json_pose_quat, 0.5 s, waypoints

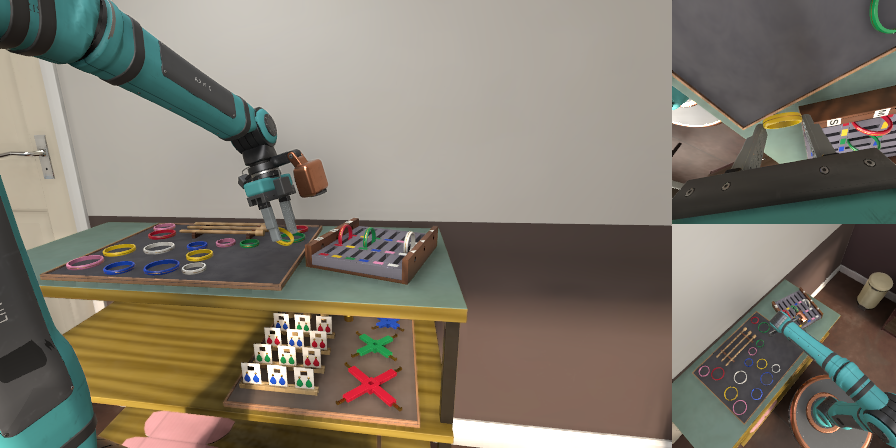R 439 -283 86, -18 -23 -96, 81 -59 -1, 50. Camera -341 -292 314, 95 -13 -27, -14 -99 -3
{"arm": {"position": [0.439, -0.283, 0.086], "rotation": [0.064, 0.881, 0.450, -0.133], "gripper": 0.050}}

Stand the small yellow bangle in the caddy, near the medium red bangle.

{"arm": {"position": [0.437, -0.401, 0.095], "rotation": [-0.045, 0.887, 0.453, 0.082], "gripper": 0.048}}
